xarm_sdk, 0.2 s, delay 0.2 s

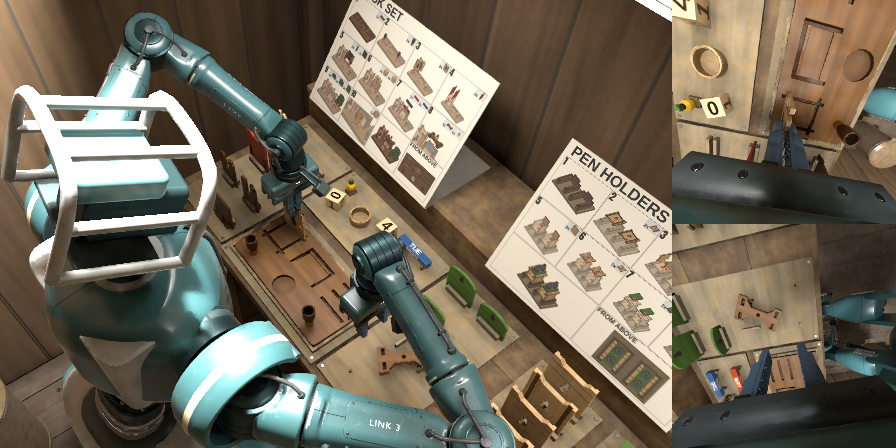R 321 -196 159, 0 0 -100, -100 5 0, 36. L 413 135 90, 1 1 -100, -99 11 -1, 5. Base. Camera -95 -573 1191, 40 45 -80, 74 -67 -1
right.set_servo_cartesian([321.2, -196.0, 158.8, 180.0, 0.0, -93.1])
right.set_gripper_position(275)
left.set_servo_cartesian([413.0, 134.8, 89.7, -179.7, 0.3, -96.2])
left.set_gripper_position(40)
base.move(0.0, 0.0, 0.0)

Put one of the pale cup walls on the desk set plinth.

right.set_servo_cartesian([321.7, -195.8, 158.6, 179.9, 0.0, -93.1])
left.set_servo_cartesian([413.0, 134.8, 86.7, -179.7, 0.3, -96.2])
left.set_gripper_position(187)
base.move(-0.1, 0.0, 0.0)
